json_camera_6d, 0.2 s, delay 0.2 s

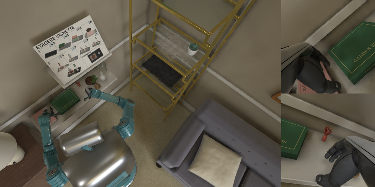R -475 13 1427, -34 49 80, -43 -84 34, 46, tips 15 17 124, 21 78 125, 4 78 125. L -731 160 1325, 1 31 95, 63 74 -25, 30, tips 15 -15 125, 15 -78 125, 6 -44 75. Base. Camera 2169, 5 -44 -89
{"right": {"position": [-0.475, 0.013, 1.427], "rotation": [-0.838, 0.227, -0.496, -0.426, -0.840, 0.335], "gripper": 0.046, "thumb": [0.015, 0.017, 0.124], "index": [0.021, 0.078, 0.125], "middle": [0.004, 0.078, 0.125]}, "left": {"position": [-0.731, 0.160, 1.325], "rotation": [0.778, -0.599, 0.189, 0.629, 0.737, -0.248], "gripper": 0.030, "thumb": [0.015, -0.015, 0.125], "index": [0.015, -0.078, 0.125], "middle": [0.006, -0.044, 0.075]}, "base": [0.000, 0.000, 0.000]}

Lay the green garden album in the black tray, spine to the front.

{"right": {"position": [-0.551, -0.014, 1.434], "rotation": [-0.783, 0.386, -0.488, -0.571, -0.758, 0.315], "gripper": 0.046, "thumb": [0.015, 0.017, 0.124], "index": [0.021, 0.078, 0.125], "middle": [0.004, 0.078, 0.125]}, "left": {"position": [-0.753, 0.138, 1.342], "rotation": [0.726, -0.662, 0.186, 0.686, 0.682, -0.254], "gripper": 0.030, "thumb": [0.015, -0.016, 0.125], "index": [0.015, -0.078, 0.126], "middle": [0.006, -0.044, 0.075]}, "base": [0.000, 0.000, 0.000]}
